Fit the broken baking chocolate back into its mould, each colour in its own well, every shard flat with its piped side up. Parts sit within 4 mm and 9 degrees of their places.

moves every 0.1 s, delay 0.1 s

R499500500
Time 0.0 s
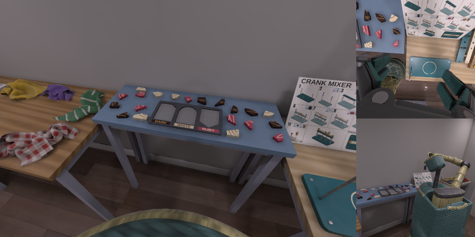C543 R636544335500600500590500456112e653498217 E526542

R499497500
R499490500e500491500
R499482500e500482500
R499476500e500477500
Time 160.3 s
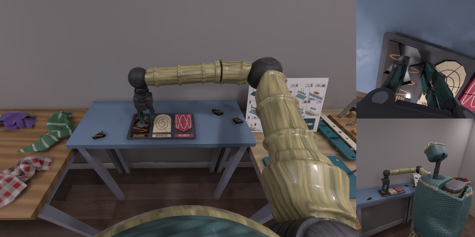C544 R458634391500600500600500502041e577565378 E484544

hold
hold
R499491499e500500500
R500484499500500500510
R506484501500499500500
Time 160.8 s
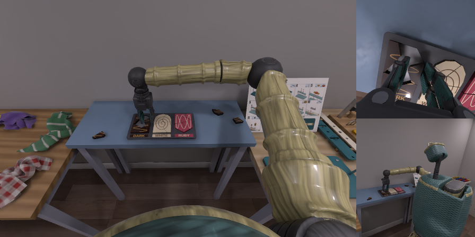C544 R458633391500600500600500502038e577566378 E484544

R515488503500497500500
R534493507500492500500e531500492
R552497512500487500500e549503486
R562499513500485500500e558505481
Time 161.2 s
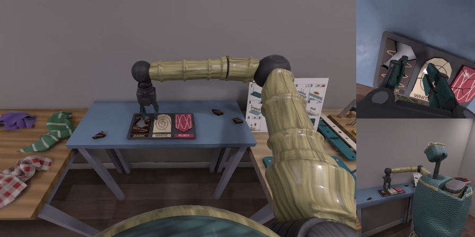C544 R466628392500600501600499508048e585563376 E484544

R564500514500484500500e557505478
R564500514500484500500e555503475
R565500514499484499500e553505473
R566500514500484499500e550506471
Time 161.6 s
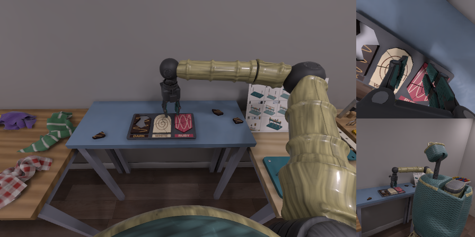C544 R494628398499600501595500531048e610565366 E484544

R566500515500484499500e548505469
R566500514500484499500e546505467
R565499514500484500500e541504467
R565500514500484500500e539505466
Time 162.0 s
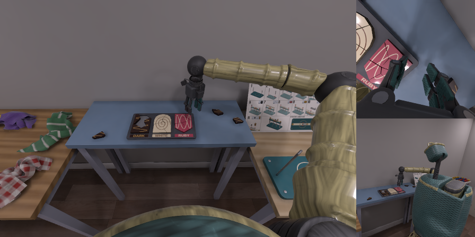C544 R522628404500600500585500553048e631568353 E484544

R562501514500485499500e533505469
R553506512500487499500e526506474
R541509509500489499500e519506480
R523508505500494499500
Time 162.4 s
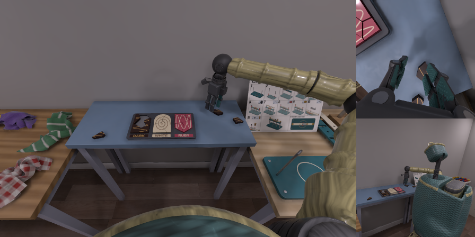C544 R549629410499600500571501571048e646570339 E484544

R507505502
R500502500
hold
hold
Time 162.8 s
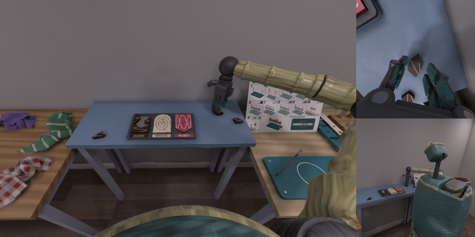C544 R556632412500600499567501574048e649571336 E484544

R499500500
hold
hold
hold
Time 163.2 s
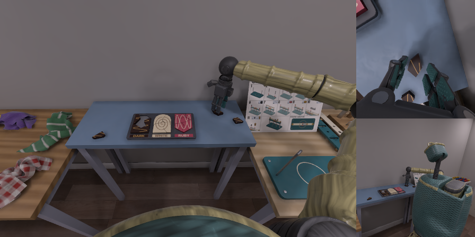C544 R556632412500600500567500574048e649571336 E484544

hold
R498499500
hold
hold
R500500499
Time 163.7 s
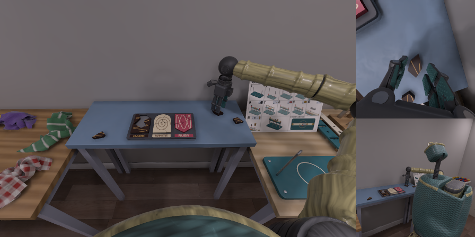C544 R555632412500600500567500574048e648571336 E484544

R500502499
R499506499
R499509500
R499510500
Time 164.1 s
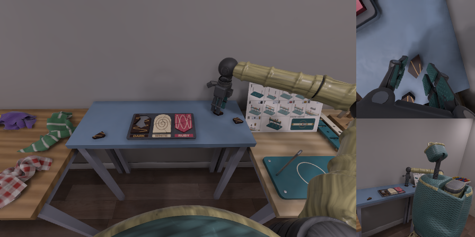C544 R555634412500600500567500574048e648572336 E484544

R500508500
R499505499
R499503499
hold
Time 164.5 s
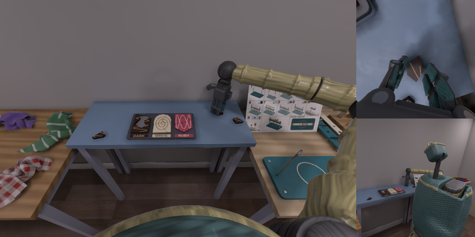C544 R555637412500600500567500574048e648572336 E484544

hold
R500499500500499500495
hold
R499500500
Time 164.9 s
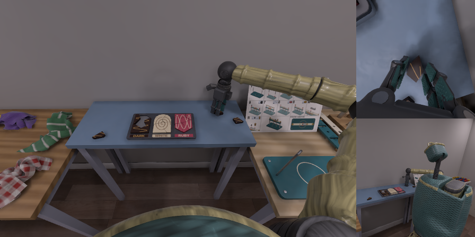C544 R555637412500600499566500575043e648572336 E484544

hold
R499500499500500500487
hold
hold
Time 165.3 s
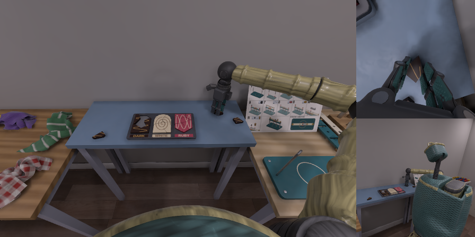C544 R555637412500600499566501575035e648572336 E484544

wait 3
R500486500
R499475500
R494474498e497497503
R485481497e494498507
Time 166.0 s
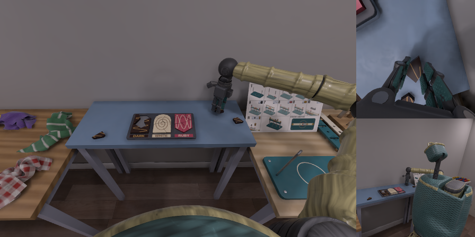C544 R555632412499600500566501575035e648571336 E484544

R468491496500499500500e484495517
R452496494500498500500e476494525
R443499492500497499500e468496531
R439499492500497500500e464494532
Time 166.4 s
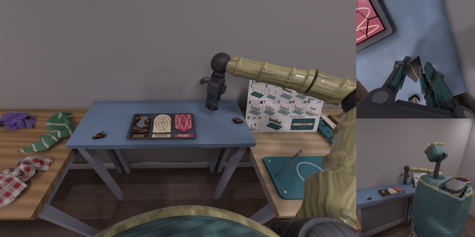C544 R542627410500600500565501576035e642569343 E484544

R439500491500497500500e461496532
R440499491500497501500e460496530
R440499492500497501500e460496528
R439499492500497501500e455496528
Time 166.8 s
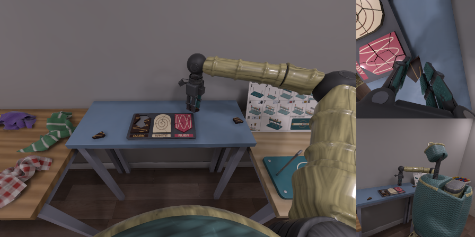C544 R516627406500600499562500579035e625567357 E484544

R439500492500497500500e452496527
R439500491500497500500e451499525
R439499491501497501500e451497522
R440500491501497501500e449499520
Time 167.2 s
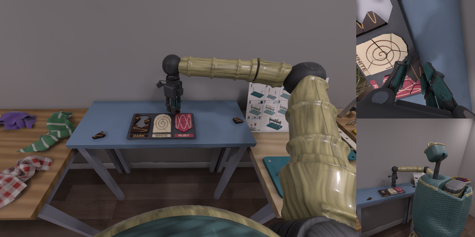C544 R489627403501600499558500582035e604565369 E484544

R441501491500497501500e447500518
R441502492500497500500e448498515
R450504493e456500511
R462506494500499501500e464504508
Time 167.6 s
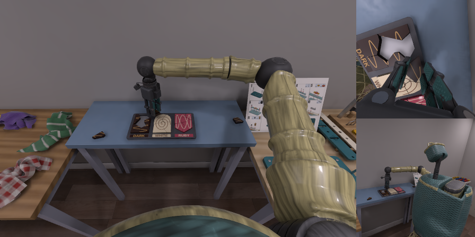C544 R464627399500600499554500584035e581564377 E484544

R479506497500499501500
R492504500
hold
hold
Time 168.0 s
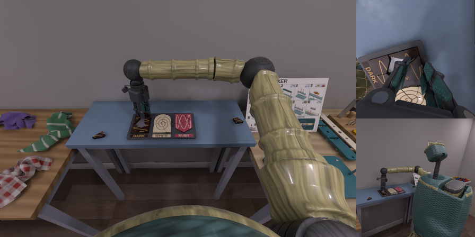C544 R453630398500600499553500585035e571566379 E484544

hold
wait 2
R501500499
R502500499
R501500500
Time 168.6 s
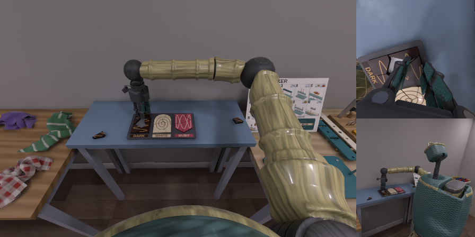C544 R453630398500600499553501585035e571566379 E484544

hold
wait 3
R500501499
R500503499
R500505500
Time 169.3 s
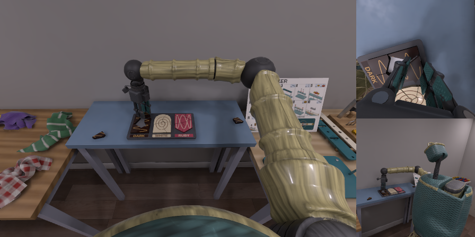C544 R453630398500600499553501585035e571566379 E484544

R500505500
R500505500
R500504500
hold
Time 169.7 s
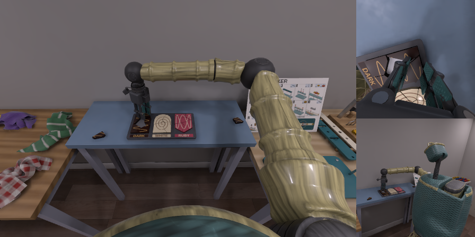C544 R453632398500600499553501585035e571566379 E484544

hold
R499500500
hold
hold
hold
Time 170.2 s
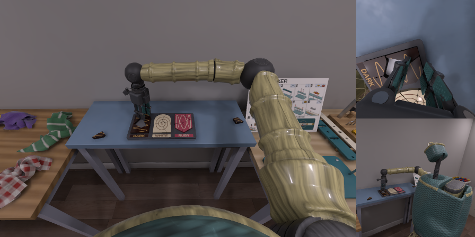C544 R453633398500600499553501585035e571567379 E484544

R500499500500500500510
R500500500500500500506
R500500500
hold
hold
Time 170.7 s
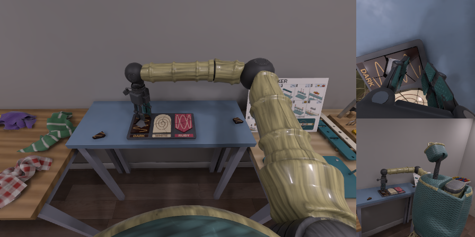C544 R453633398500600499553501585041e571567379 E484544

hold
R500493500e500500500
R501487499500500500506e503496499
R506487499500503500500e507494498
R515491499500508500500e514496497
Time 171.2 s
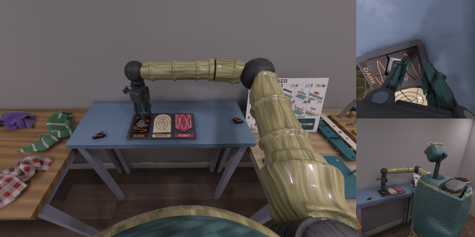C544 R453630398500600499553501585045e572566379 E484544

R533495499500518500500e533497493
R550498498500527500500e549497488
R561499497500532500500e558498483
R564500497499534500500e560499479
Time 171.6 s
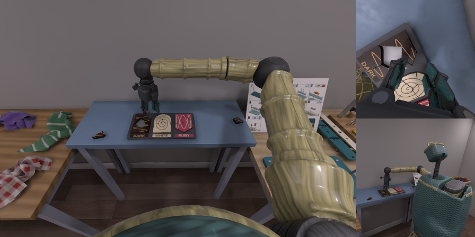C544 R467628398500600500573500569047e585564376 E484544

R564500498499535500500e559501476
R565499498499535499500e558502473
R565499497500535499500e556502470
R565500497500535499500e554502467
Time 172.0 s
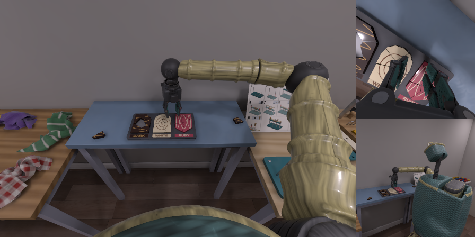C544 R495628397499600500597501524047e611565365 E484544

R565500498499535500500e552503464
R565500498499535500500e551505461
R564500498500535499500e546506461
R564500498500535499500e543507459
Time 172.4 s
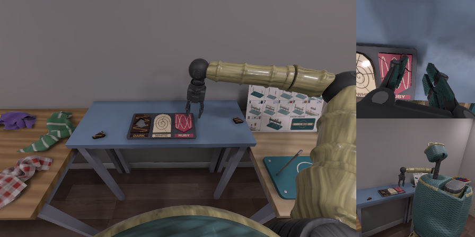C544 R523627396499600500596501471047e635566349 E484544

R564500497499535499500e541507457
R564499497499534500500e537508456
R564500498500534500500e534509455
R562502497500533499500
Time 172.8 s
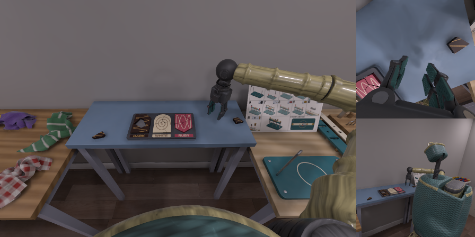C544 R552628395499600500568501426047e653569330 E484544

R553505497499529499500
R540509498499522499500
R522508500500512499500
R508505501500505499500
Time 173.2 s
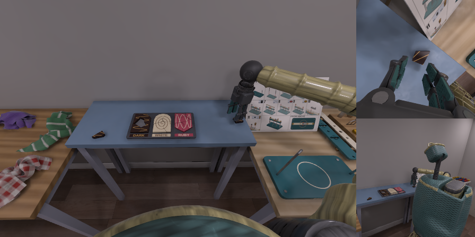C544 R575629393500600499531500405047e664573314 E484544

hold
hold
hold
hold
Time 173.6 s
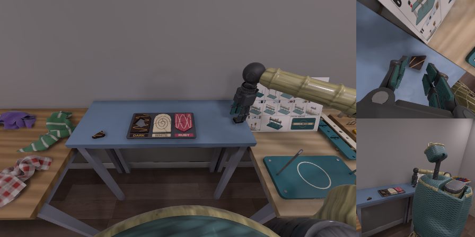C544 R577631394500600499526499404047e665573312 E484544

hold
R498499499
hold
hold
R499500500
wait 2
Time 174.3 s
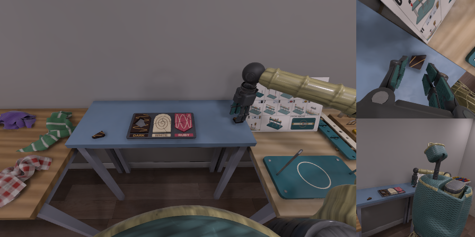C544 R577631394500600499527499404047e665573313 E484544

R499504500
R499508500
R499510499
R500509499
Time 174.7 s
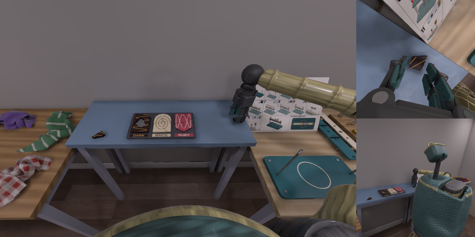C544 R577633394500600499527499404047e665573313 E484544

R500506499
R499504500
R499502500
hold
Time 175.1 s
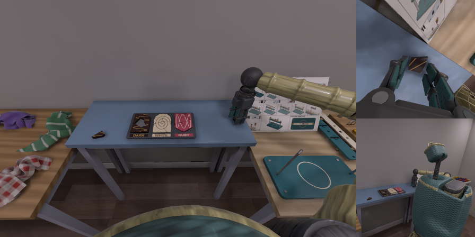C544 R576636394500600499527499404047e665574313 E484544

R500500500500501500495
hold
hold
hold
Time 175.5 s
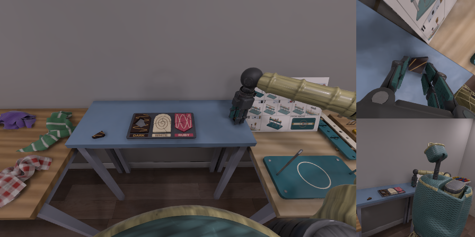C544 R577636394500600499526499403042e665574313 E484544

R499500499501500500488
hold
hold
hold
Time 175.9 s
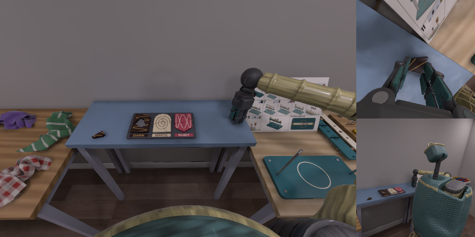C544 R577636394500600500526500403034e665574312 E484544

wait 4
R500500500
hold
hold
hold
R500487499
R499475499500499500500
R494474499500495500500
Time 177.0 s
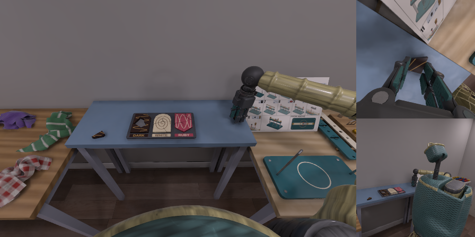C544 R577633393500600500526500403034e665573312 E484544

R486481499499489500500
R470490498500477500500
R454496497500464500500e481493531
R445499496500457499500e477495537
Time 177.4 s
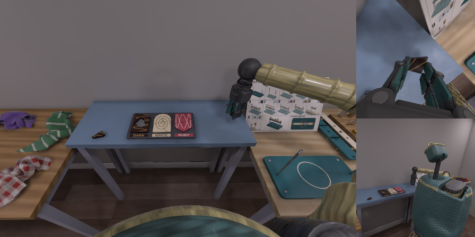C544 R567626393500600500550500413034e662571316 E484544

R442500496500455500500e474494538
R442500495500454501500e471493538
R442499495500453501500e467494539
R441499496501453500500e464493539
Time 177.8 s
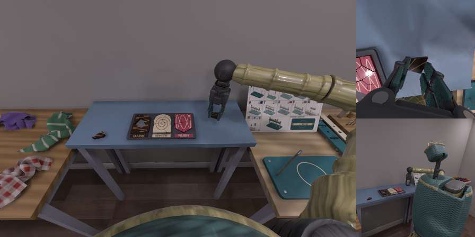C544 R543627391500600500594500465034e651569333 E484544

R441500496501453500500e462495538
R441499495500453501500e458494537
R442499495500453501500e457495535
R443499496500453501500e455495533
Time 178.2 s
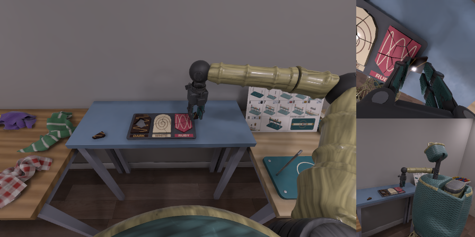C544 R517627389500600500594500535034e634566350 E484544

R443500496500454500500e452497532
R442500496500454500500e452500530
R442500495500454501500e451500527
R442500495500453501500e448500525
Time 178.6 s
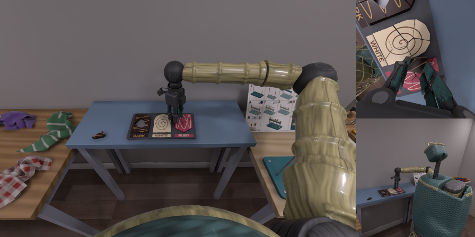C544 R492627388500600499549501587034e613565364 E484544

R443499496501453501500e447499522
R442500496501453501500e445502520
R444501496501455500500e447502517
R453505496500462500500e453504513
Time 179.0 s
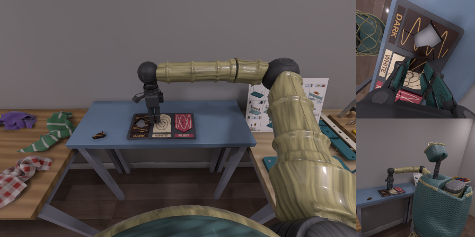C544 R467627386500600499480501598034e589565375 E484544

R464507497500470501500e467504508
R479506499500482501500e482503504
R493503500e495502501
R500501500e501501500
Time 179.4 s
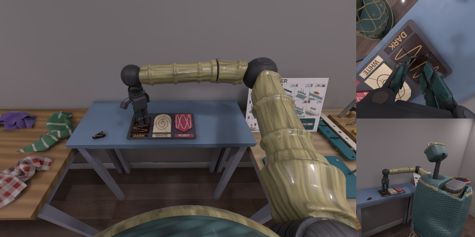C544 R454629385501600499446501584034e574566379 E484544

Re502502500
hold
hold
hold
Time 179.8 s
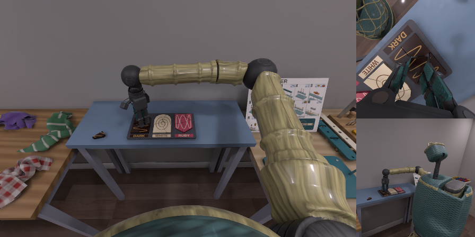C544 R454630385500600499446501584034e573567379 E484544

R500501500
R499502500500499500500
R499504500
R500505500
R500505500
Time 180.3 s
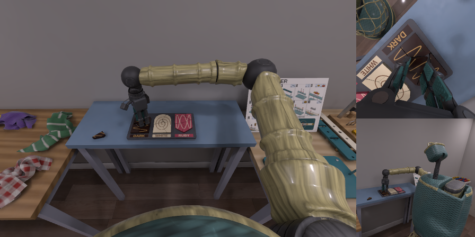C544 R454631385500600499445501584034e573567379 E484544

R500504499
R500503499
R502501498
R502500497
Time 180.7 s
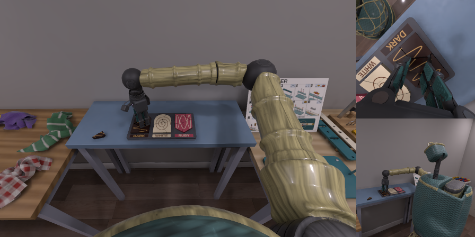C544 R454633385500600499445501584034e573568379 E484544

R502500497
hold
hold
hold
hold
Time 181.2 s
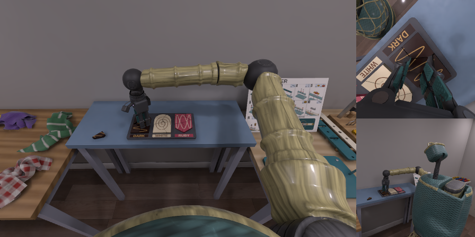C544 R455633384500600499445501584034e574568379 E484544

hold
R500500500501500500510
R500500500500500500506
hold
hold
